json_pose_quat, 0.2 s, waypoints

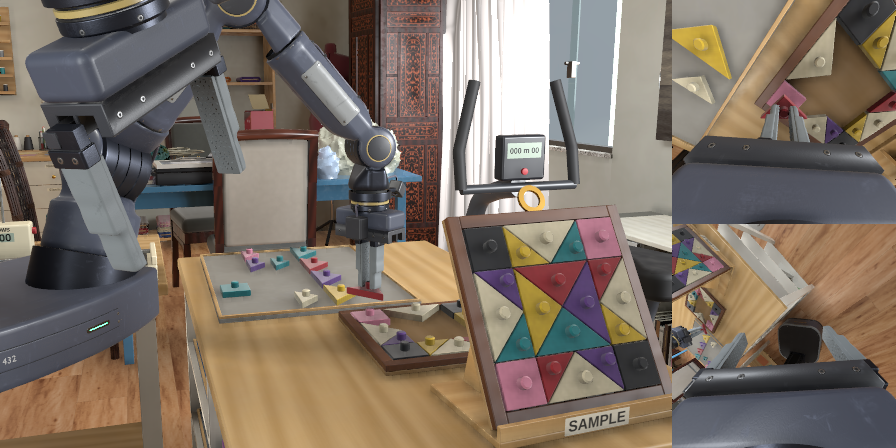R 603 -237 1125, 0 39 -92, 4 -92 -39, 110. L 411 433 880, 0 0 -100, 98 -20 -1, 14. Base. Camera 919 -591 1197, -48 86 -19, 87 49 -1
{"right": {"position": [0.603, -0.237, 1.125], "rotation": [0.198, -0.980, -0.020, -0.003], "gripper": 0.110}, "left": {"position": [0.411, 0.433, 0.880], "rotation": [0.003, -0.775, -0.632, 0.000], "gripper": 0.014}, "base": [0.000, 0.000, 0.000]}

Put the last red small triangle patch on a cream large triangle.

{"right": {"rotation": [0.199, -0.980, -0.020, -0.003]}, "left": {"position": [0.444, 0.412, 0.871], "rotation": [0.003, -0.748, -0.664, 0.001], "gripper": 0.012}, "base": [0.000, 0.000, -0.001]}
